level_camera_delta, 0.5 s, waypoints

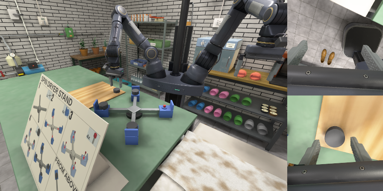R -183 368 811, 0 100 0, -94 0 34, 61. L 473 182 527, 0 100 0, -92 0 39, 110. Base. Camera 1250, 1 48 88, 100 -2 0

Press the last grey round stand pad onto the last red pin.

R501536501500500500500 L500500500500500500500 B500500500
